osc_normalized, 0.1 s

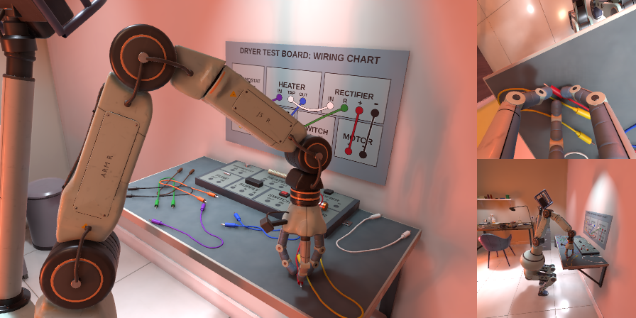R 316 -259 24, -15 -12 -98, 78 60 -19, 16, tips 0 -16 146, 14 8 146, -13 8 146. Base. Camera -222 -545 505, 71 61 -36, 66 -76 1

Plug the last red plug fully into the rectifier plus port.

[-0.001, -0.004, -0.010, 0.000, 0.000, 0.000, 0.74, 0.000, 0.000, 0.000, 0.000, 0.000, 0.000, 0.000, 0.000, 0.000, 0.000, 0.000, 0.000]
